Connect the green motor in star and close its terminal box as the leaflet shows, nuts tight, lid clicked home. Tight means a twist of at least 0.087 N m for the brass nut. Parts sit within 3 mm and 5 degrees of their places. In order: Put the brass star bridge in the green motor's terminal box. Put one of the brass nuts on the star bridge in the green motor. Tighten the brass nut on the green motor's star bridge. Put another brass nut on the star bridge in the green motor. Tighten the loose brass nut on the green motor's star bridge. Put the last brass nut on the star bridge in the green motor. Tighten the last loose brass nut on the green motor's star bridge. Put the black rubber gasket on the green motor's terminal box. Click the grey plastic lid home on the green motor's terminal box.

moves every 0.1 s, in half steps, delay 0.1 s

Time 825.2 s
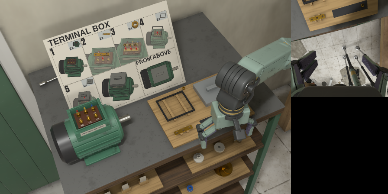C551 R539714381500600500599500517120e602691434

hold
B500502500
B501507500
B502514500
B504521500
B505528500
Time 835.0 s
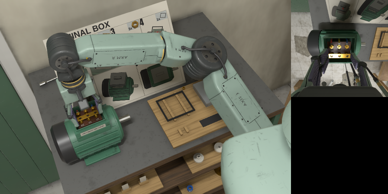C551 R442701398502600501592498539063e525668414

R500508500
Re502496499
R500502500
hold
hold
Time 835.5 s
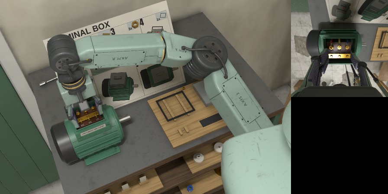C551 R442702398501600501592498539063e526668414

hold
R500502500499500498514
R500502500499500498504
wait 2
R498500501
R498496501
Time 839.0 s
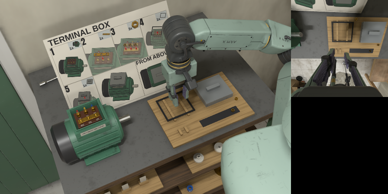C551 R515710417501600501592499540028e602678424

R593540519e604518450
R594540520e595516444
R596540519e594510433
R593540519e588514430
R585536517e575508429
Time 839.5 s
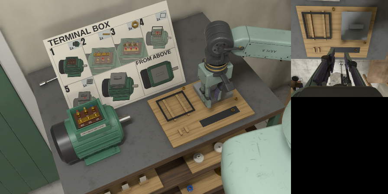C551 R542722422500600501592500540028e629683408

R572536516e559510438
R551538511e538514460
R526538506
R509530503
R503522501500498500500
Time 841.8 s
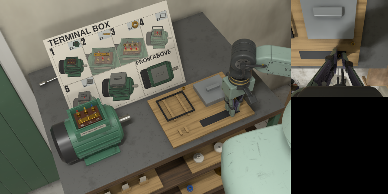C551 R554740425500600500592500539008e640692399

hold
hold
R500496500
R500490500
R500482500
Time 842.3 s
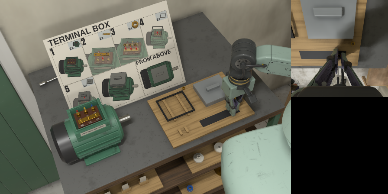C551 R554739425500600500592500539007e640691399

R500474500
R500474500
R500480500
R500490500
hold
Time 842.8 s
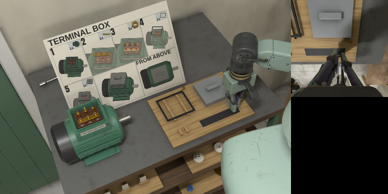C551 R554734425500600500592500539007e639689399

hold
R493492500
R483482497
R468468493500498500500
R454458490
R434452485500496500500e444448536
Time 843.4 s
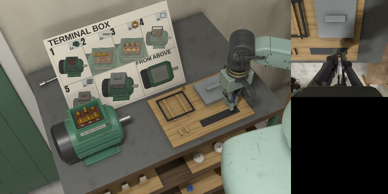C551 R548727424500600500592500540007e634684403

R418450483
R410454482500496500500
R407460481500496500500
R406462480e409480555
R403462479500496500500e403486552
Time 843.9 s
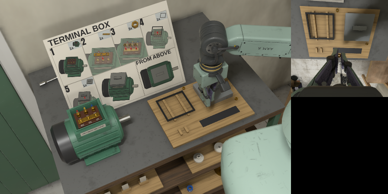C551 R527716419501600500590499543007e612672415

R406464480e401492546
R406462480501496502500e399494540
R403462479499496503500
R407464481e398488521
R406464480501496502500e392496519
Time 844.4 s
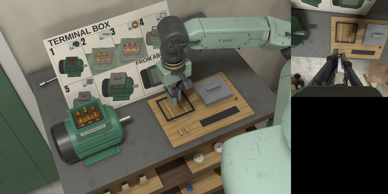C551 R501706414501600500589500545007e584668425

R405466478e395490506
R405472478500496500500e401480493
R404476476
R403484475501496502500
R403492475e397514488
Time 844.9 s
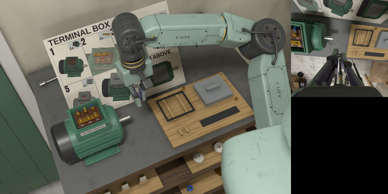C551 R472697407501600500587499549007e556664423

R403498472501496502500e396522486
R400506471
R408508471501496502500
R413508472
R426508478
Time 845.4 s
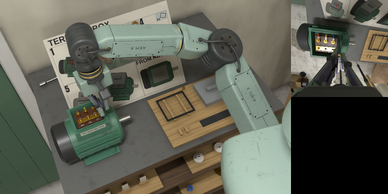C551 R447698399501600500586499551007e529668416

R441506482501498502500
R462504490
R478502496
R490502500
hold
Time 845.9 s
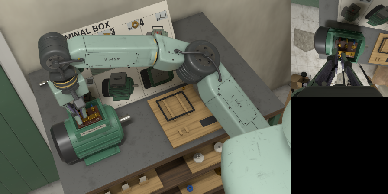C551 R437699396501600500585499552007e520669410

hold
R500500500
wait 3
R500504500499498503500
R500510500
R500510500
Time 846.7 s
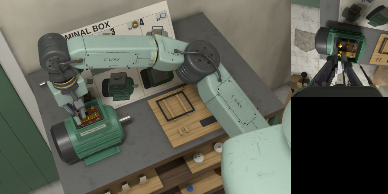C551 R437700396500600500585500553007e521669411

R500510500
R500508500
R501508502
R500506500
R500502500500502500500
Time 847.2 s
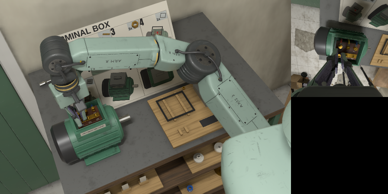C551 R437702396499600500585500553007e521670412

R500502500500516500500
R500502500500528500500
R500502500500522500500
hold
hold
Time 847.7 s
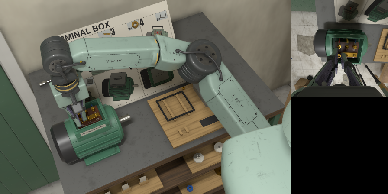C551 R437702396499600500592501540007e522669412

R499500498500500500506
R497498499
R497492499
R501488497500500500519
R499492481
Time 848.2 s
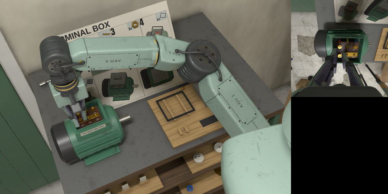C551 R437701396499600500592501540014e521669411

R497500468
R498508472
R500512490
R499510506
R493506507
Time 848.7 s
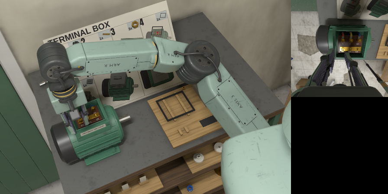C551 R437702391499600501592501540031e521669411

R472502498
R458500488
R465498485
R493498490
R526496502
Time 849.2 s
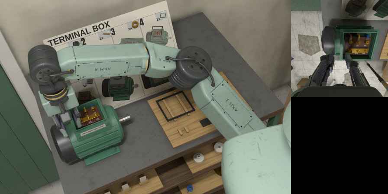C551 R430702389500600500592500540031e515670407

R542498515
R529502517
R502504511
R472502498
R456500489
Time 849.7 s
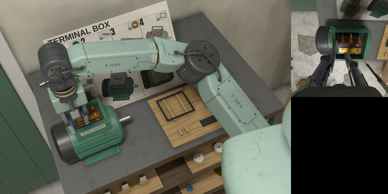C551 R435702392499600500592501540031e518670410

R467500487
R493500490
R526498502
R542496515
R530500518
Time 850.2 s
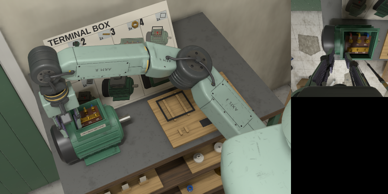C551 R434702390499600501592501540031e519669410

R502504511
R472504498
R457502486
R467500487
R493498490
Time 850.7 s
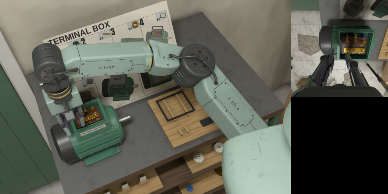C551 R431702389500600500592500540031e515670407

R527496501
R543496514
R527502518
R501502512
R472504498
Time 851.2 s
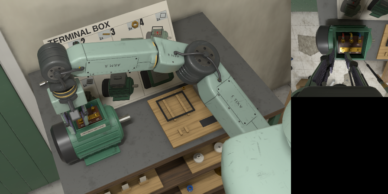C551 R436702392499600500592501540031e520669411

R458502488
R465500485
R493498490
R526496502
R542496512
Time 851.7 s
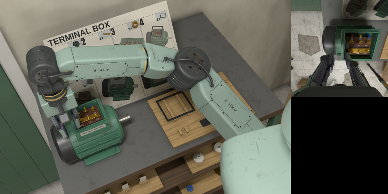C551 R433702389499600500592500540031e517670408

R531500513
hold
hold
hold
R496504505
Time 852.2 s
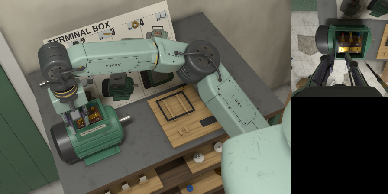C551 R437702391499600500592501540031e521669411

R491506508
R473504499
R458500488
R464498483
R490498490
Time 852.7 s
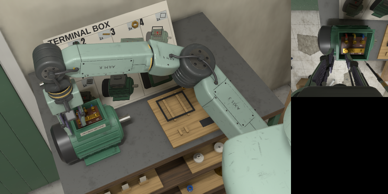C551 R431702390500600500592500540031e515670407

R527498501
R543498514
R530502518
R501502512
R472502498
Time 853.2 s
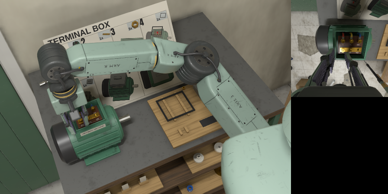C551 R436702392499600500592501540031e520670411

R456502489
R467500487
R495498489
R527496501e526488513
R541498513
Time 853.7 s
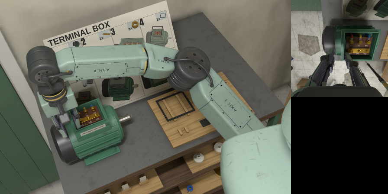C551 R432702389500600500592500540031e517669408

R529502517
R504502512
R473502499
R456502489
R467500487
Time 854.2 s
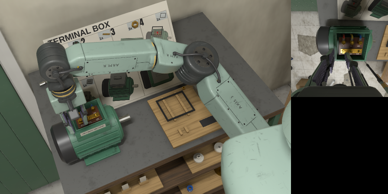C551 R434702390500600500592500540031e516670408

R493498490
R526498502
R541498513
R527502518
R501504512
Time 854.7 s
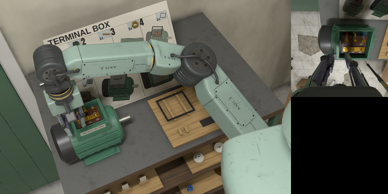C551 R436702391499600501592501540031e521669411

R472502498
R458500488
R465498485
R493498490
R526498502
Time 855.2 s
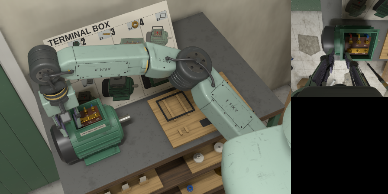C551 R430702389500600500592500540031e515670407

R541498513
R529502517
R504504512
R473502499
R458500488
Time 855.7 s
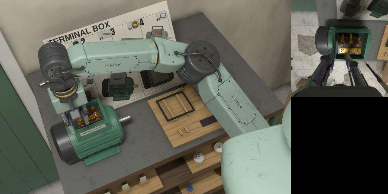C551 R435702392499600500592501540031e519670410

R465500485
R492500488
R524500500
R542496515
R529500517
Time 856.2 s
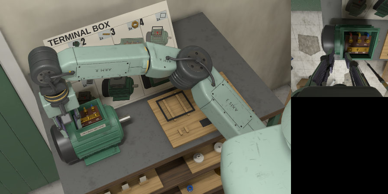C551 R434702390499600501592501540031e519669410

R504504512
R472504498
R456500489
R464498483
R493498490
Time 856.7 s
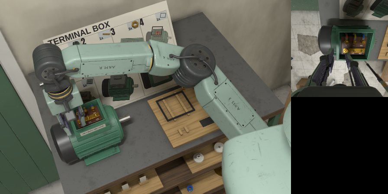C551 R431702390500600500592500540031e515670406

R526500502
R541498513
R530500511
R511500505
hold
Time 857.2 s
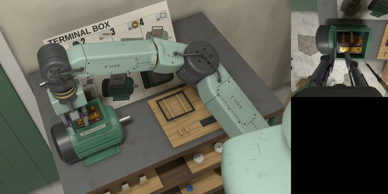C551 R437702391499600500592501540031e521669411

hold
R498502504
R493504507
R473504499
R456502489
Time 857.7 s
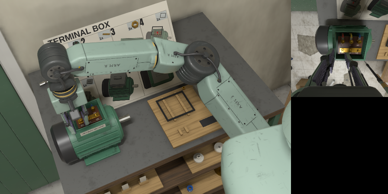C551 R435702392499600500592501540031e518670410

R464498483
R493498490
R527498504
R542498515
R527502518
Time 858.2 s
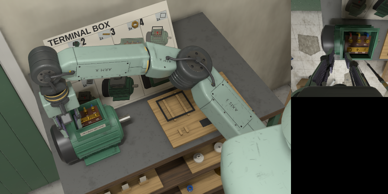C551 R434702390499600501592501540031e519670410

R502504511
R473502496
R457500486
R464498483
R493498490
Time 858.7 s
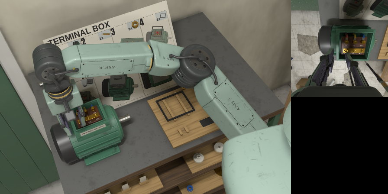C551 R431702390500600500592500540031e515670407

R527498501
R542498515e541488528
R527502518
R505502511
R486502500
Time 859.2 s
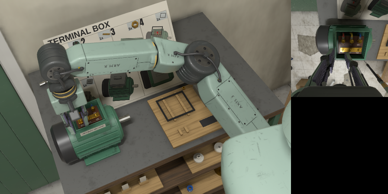C551 R436702391499600500592501540031e521669411

R475502493
R479500490
hold
R502500503
R520494511
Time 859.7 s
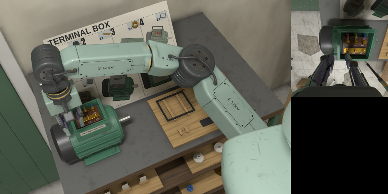C551 R433702390500600500592500540031e517669408

R518486512
R509482513500500500483
R509488516500496500500
R512498521500494500500
R509502516500494500500
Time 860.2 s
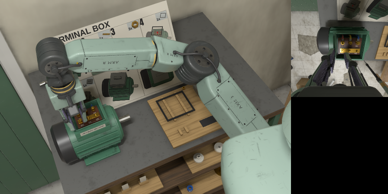C551 R436700394499600500591501542020e521668411

hold
R500500500
hold
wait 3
R500504500
R501510502500498500500
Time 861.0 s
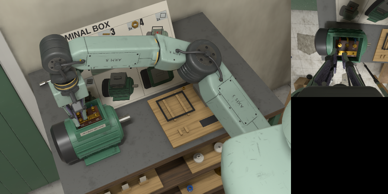C551 R437700395499600500590501543014e522669411

R501512502
R500510500
R500508500
R500506500
R500504500
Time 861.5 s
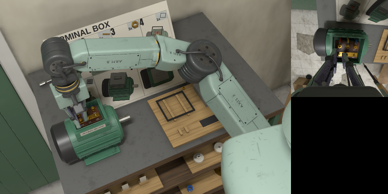C551 R437703395499600500590501544013e522670412

hold
R499500498500500500493
R499500498500500500487
hold
hold
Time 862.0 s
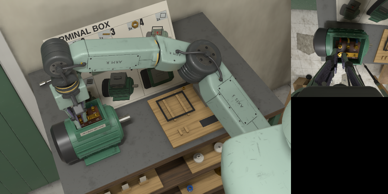C551 R437703395499600500590501544010e522670412

hold
hold
R501500502500502500500
R500500500500512500500
R500500500500524500500
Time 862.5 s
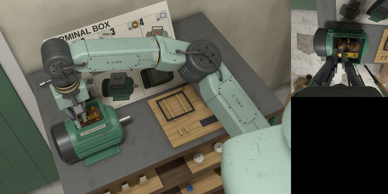C551 R437703395499600500591501541009e522670412

R500500500502530499500
R500500500502528499514
R500500500500520500504
hold
R498502501500498500500
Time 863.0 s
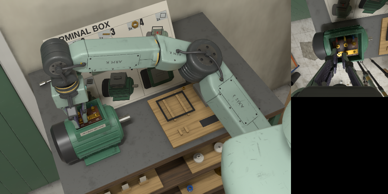C551 R437702395499600500597501523013e522668412

R498504501500492500500
R500504500500484500500
R500504500500478500500
R500502500502478499500
R500500500502480499500
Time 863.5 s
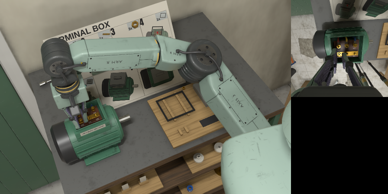C551 R437703395499600500593501536014e522669412

R500500500500486500500
R500500500500492500500
R500500500500496500500
R500500500
hold
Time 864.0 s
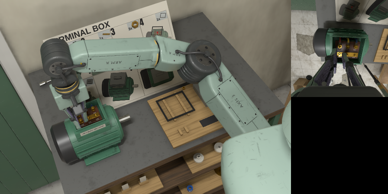C551 R437703395499600500590500543014e522670412

R500500500500500500486
hold
hold
hold
hold
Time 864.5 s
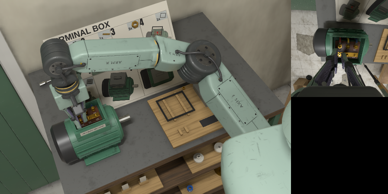C551 R437703395499600500590500543010e522670412

hold
R500500500500502500500
R500500500500516500500
R500500500500532500500
R500500500500540500500
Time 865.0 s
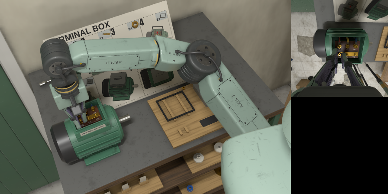C551 R437703395499600500595500533009e522669412

R500500500500538500500
R500500500500524500500
R500500500500510500500
hold
hold
